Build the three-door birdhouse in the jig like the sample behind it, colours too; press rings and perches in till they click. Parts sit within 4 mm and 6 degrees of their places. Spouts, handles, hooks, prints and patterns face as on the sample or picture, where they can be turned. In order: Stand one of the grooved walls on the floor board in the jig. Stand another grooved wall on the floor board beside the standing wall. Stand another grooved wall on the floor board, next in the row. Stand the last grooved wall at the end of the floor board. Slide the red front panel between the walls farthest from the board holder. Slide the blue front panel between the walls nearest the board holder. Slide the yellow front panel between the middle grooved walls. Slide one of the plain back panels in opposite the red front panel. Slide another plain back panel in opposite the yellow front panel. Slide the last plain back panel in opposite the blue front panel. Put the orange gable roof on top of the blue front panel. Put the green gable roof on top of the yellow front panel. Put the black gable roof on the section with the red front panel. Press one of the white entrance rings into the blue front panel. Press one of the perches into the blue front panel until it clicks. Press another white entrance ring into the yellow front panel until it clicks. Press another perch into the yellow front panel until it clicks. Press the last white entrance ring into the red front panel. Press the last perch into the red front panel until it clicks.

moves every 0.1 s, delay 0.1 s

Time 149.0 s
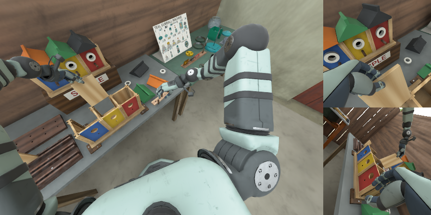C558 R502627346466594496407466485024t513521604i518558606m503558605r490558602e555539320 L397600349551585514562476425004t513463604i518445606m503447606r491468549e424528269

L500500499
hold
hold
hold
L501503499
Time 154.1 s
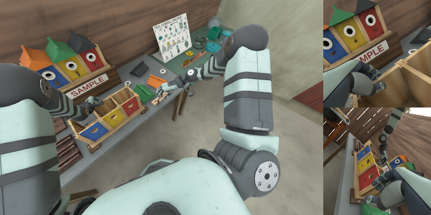C558 R502627346466594496407466485024t513521604i518558606m503558605r490558602e555540320 L407638341523590537564515425011t513466604i518442606m503444606r491468549e434538280

Lt500513500i501496499m502495499r500499504
Li502500499m502499499r500499504
L500499499t500505501i502500500m501500500r500499504
L500491499i501501500m501500500
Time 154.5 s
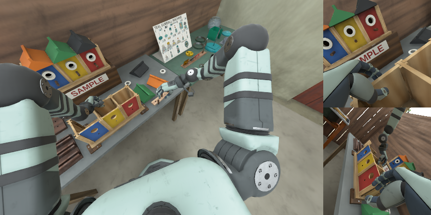C558 R502627346466594496407466485024t513521604i518558606m503558605r490558602e555540320 L407637341523590537564515425027t513479604i519439605m505439605r491467554e434538280

L499481498m501501500e506487493
L490474491i500502500e501482488
L480474482500499499500m500501500e490480484
L467481473499498497500e475485483
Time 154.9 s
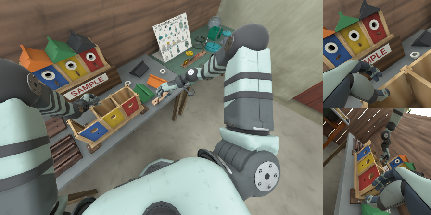C558 R502626346466594496407466485024t513521604i518558606m503558605r490558602e554539320 L403627337523590537565515425028t512481605i520440605m505440605r491467555e434531275

L459491466499498496500e465492482
L455495464499499497500e461497481
L456496464499499497500
L456496464499499497500
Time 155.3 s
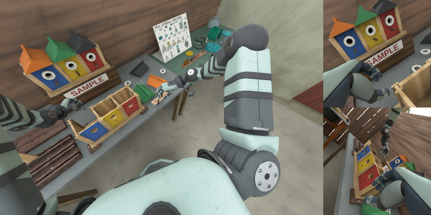C558 R502627346466594496407466485024t513521604i518558606m503558605r490558602e555539320 L386624323526589536567510426028t512481605i520441605m505440605r491467555e419528267

L456497463499499497500
L456498462499499498500
L457499462499499498500
L458500463499499498500
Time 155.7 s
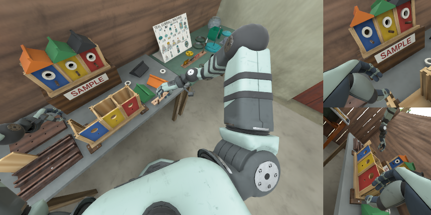C558 R502627346466594496407466485024t513521604i518558606m503558605r490558602e555539320 L368623308529589535568506427028t512481605i520441605m505440605r491467555e404530257

L458501463498500498500
L457501462498500498500
L457502462
L458502462499500499500
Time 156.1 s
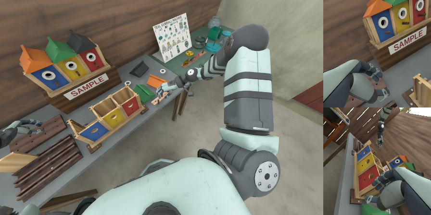C558 R502627347466594496407466485024t513521604i518558606m503558605r490558602e555539320 L349624292532589533568503427028t512481605i520441605m505440605r491467555e392535245

L459503462499499499500
L458504462
L458506462
L458506463499499500500
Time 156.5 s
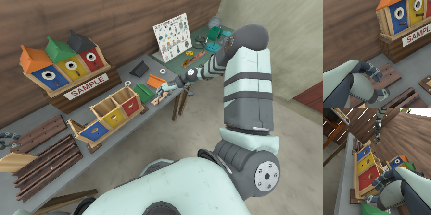C558 R502627347466594496407466485024t513521604i518558606m503558605r490558602e555539320 L332625276533589532569501428028t512481605i520441605m505440605r491467555e382544232

L459506464
L463506467
L468506470
L477508478
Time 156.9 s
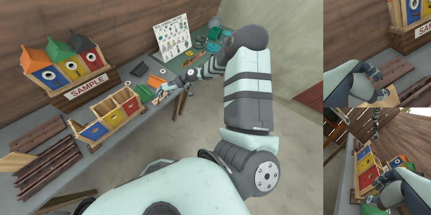C558 R502627347466594496407466485024t513521604i518558606m503558605r490558602e555539320 L316628262533589532569500428028t512481605i520441605m505440605r491467555e376562217

L487511487
L495508495
hold
hold
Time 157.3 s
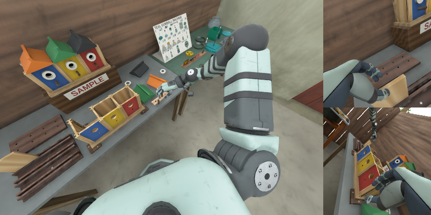C558 R502627347466594496407466485024t513521604i518558606m503558605r490558602e555539320 L312631259533589532570500428028t512481605i520441605m505440605r491467555e375569212

hold
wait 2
L502500501
hold
hold
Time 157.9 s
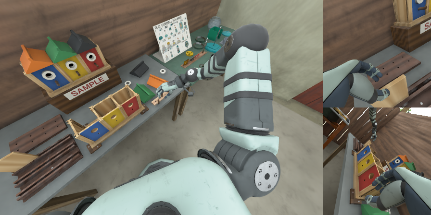C558 R502627347466594496407466485024t513521604i518558606m503558605r490558602e555539320 L313631259532589532570500428028t512481605i520441605m505440605r491467555e375569213

hold
L502505500
L503511500
L503517499501501501500
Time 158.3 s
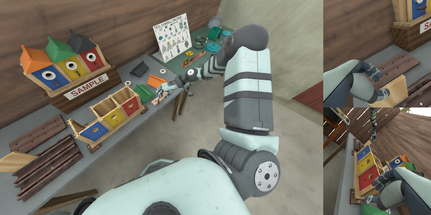C558 R502627347466594496407466485024t513521604i518558606m503558605r490558602e555539320 L313633259533589532570500428028t512481605i520441605m505440605r491467555e375569213

L501519499
L501516499
L501511499
L501506499
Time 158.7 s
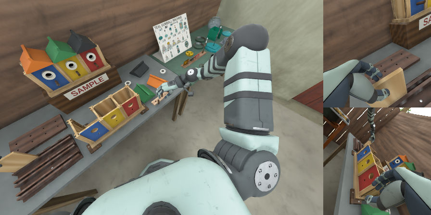C558 R502627347466594496407466485024t513521604i518558606m503558605r490558602e555539320 L313640259532589532569502427028t512481605i520441605m505440605r491467555e375574212

hold
hold
hold
L501500500t499491500i499504500m498504501r500501496
Lt500488499m498506499
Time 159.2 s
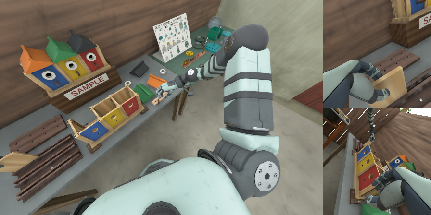C558 R502627347466594496407466485024t513521604i518558606m503558605r490558602e555539320 L313640259532589532569502428025t512479605i519441605m505441605r491467555e375574212

Lt501488499i499505500m498507499r500501496
Lt502487498i499505500m500507498r500501497
Lt502490498i499506499m500506498
Lt502490498i499506499m500506499
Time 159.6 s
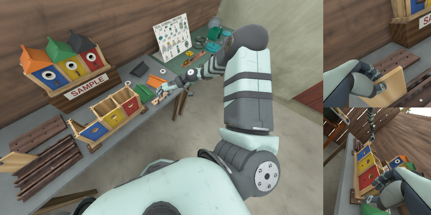C558 R502627347466594496407466485024t513521604i518558606m503558605r490558602e555539320 L313640259532589532569502428006t513466604i518447605m503448604r491468550e375574212

Lt502486495i500507498m500507498
Lt502483493
Lt502482493
Lt502482492
Lt501481492
hold
L501499499
L501491499
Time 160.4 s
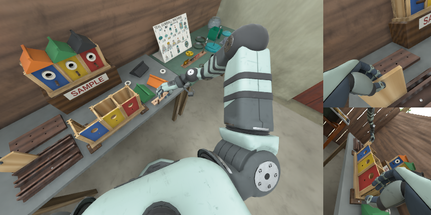C558 R502627347466594496407466485024t513521604i518558606m503558605r490558602e555539320 L313640259532589532569502428005t513464604i519446606m503447605r491468550e375574212

L501481501
L503469502
L506460505500500499500
L514458514498500497500
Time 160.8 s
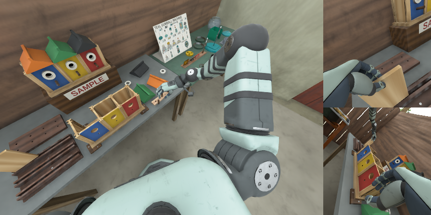C558 R502627347466594496407466485024t513521604i518558606m503558605r490558602e555539320 L314628260532589533569501428004t513464604i519446606m503447605r491468550e376565214

L522462523497500495500
L527467528496499494500
L530471531496499493500
L532473533496500494500
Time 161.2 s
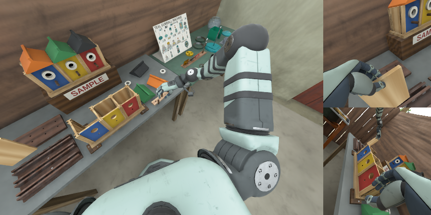C558 R502627347466594496407466485024t513521604i518558606m503558605r490558602e555539320 L324614272539587529570492429004t513464604i519446606m503447606r491468550e381546226

L533475534496500494500
L533477534496500495500e522474531
L533478535496501496500e523477530
L533479536496501497500
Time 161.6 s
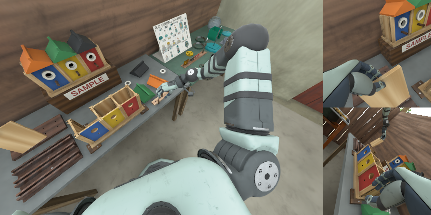C558 R502627347466594496407466485024t513521604i518558606m503558605r490558602e555539320 L338603286545586523569483429004t513464604i519446606m503447606r491468550e390534238

L534479537496501497500
L534481536496501496500
L534483537497502496500
L534488537497502497500
